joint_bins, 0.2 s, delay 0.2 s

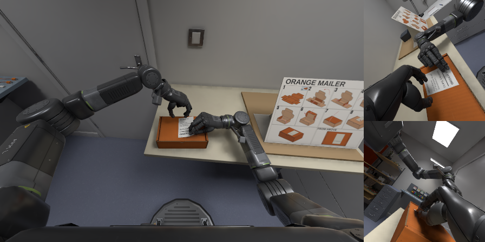R joints 23 17 -15 83 113 -85 -76, 405 -44 973, -13 81 -57, -3 57 82, 0, tips 17 37 124, 23 48 125, 7 48 125, -10 43 56, -22 42 51. L joints 77 28 -76 90 91 -64 -23, 476 12 1008, -1 3 -100, -17 98 3, 41, tips 15 -19 124, 23 -75 125, 6 -75 126, -10 -40 66, -22 -39 60. Torso joints 359. Base. Camera 73 0 1447, 64 0 -77, 0 -100 0

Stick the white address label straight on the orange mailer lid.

128 128 128 128 128 128 128 0 128 128 128 128 128 128 128 128 128 128 128 128 128 128 128 122 126 126 124 124 133 125 110 128 128 128 128 128 128 128 128 128 128 128 128 128 128 128 128 128 128 128
